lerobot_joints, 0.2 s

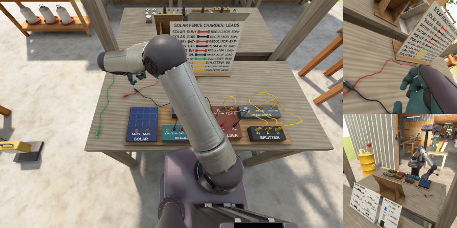R joints -38 51 14 70 129 -72 -75, 541 336 1027, -8 -9 -99, 79 -61 -1, 13, tips 17 27 106, 18 66 108, 6 44 74, -10 40 66, -21 39 60. Torso joints 775. Base. Head 0 62. Camera 7 156 1642, 47 0 -88, 0 -100 0
{"j1.pos": -37.9, "j2.pos": 51.1, "j3.pos": 14.0, "j4.pos": 70.1, "j5.pos": 129.0, "j6.pos": -72.2, "j7.pos": -75.3, "grip.pos": 13, "thumb_x.pos": 17.4, "thumb_y.pos": 27.2, "thumb_z.pos": 106.0, "index_x.pos": 17.5, "index_y.pos": 66.4, "index_z.pos": 107.6, "middle_x.pos": 6.1, "middle_y.pos": 43.6, "middle_z.pos": 73.9, "ring_x.pos": -9.8, "ring_y.pos": 39.9, "ring_z.pos": 66.4, "little_x.pos": -20.9, "little_y.pos": 39.3, "little_z.pos": 59.7, "t1.pos": 775.3, "forward.pos": 0.0, "left.pos": 0.0, "turn_left.pos": 0.0, "pan.pos": 0.0, "tilt.pos": 61.9}

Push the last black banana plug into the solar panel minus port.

{"j1.pos": -38.8, "j2.pos": 59.2, "j3.pos": 13.0, "j4.pos": 61.0, "j5.pos": 127.6, "j6.pos": -69.8, "j7.pos": -70.3, "grip.pos": 14, "thumb_x.pos": 17.4, "thumb_y.pos": 27.2, "thumb_z.pos": 106.0, "index_x.pos": 17.5, "index_y.pos": 67.1, "index_z.pos": 107.6, "middle_x.pos": 6.1, "middle_y.pos": 43.7, "middle_z.pos": 73.9, "ring_x.pos": -10.0, "ring_y.pos": 39.9, "ring_z.pos": 66.4, "little_x.pos": -20.7, "little_y.pos": 39.3, "little_z.pos": 59.8, "t1.pos": 775.3, "forward.pos": -0.1, "left.pos": 0.0, "turn_left.pos": 0.0, "pan.pos": 0.0, "tilt.pos": 61.9}
